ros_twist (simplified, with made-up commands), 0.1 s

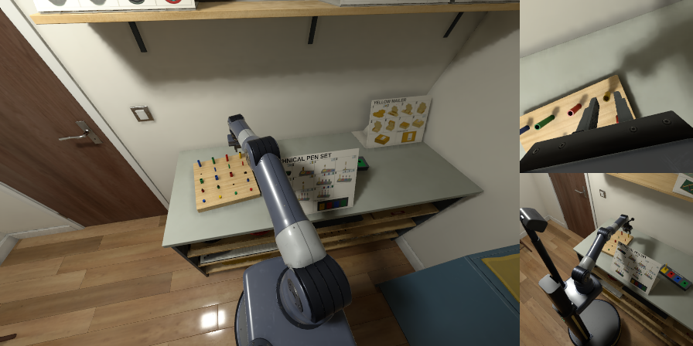R 785 131 925, 26 -1 -96, 0 -100 1, 30. Base. Head -9 49. Camera 19 141 1598, 64 -11 -76, -16 -99 0

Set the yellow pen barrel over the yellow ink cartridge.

twist: {linear: {x: 0.009, y: 0.006, z: -0.069}, angular: {x: 0.00, y: 0.00, z: 0.00}}
gripper: {position: 0.030}
cmd_vel: {linear: {x: 0.000, y: 0.000}, angular: {z: 0.00}}
head: {pan: 0.00, tilt: 0.00}
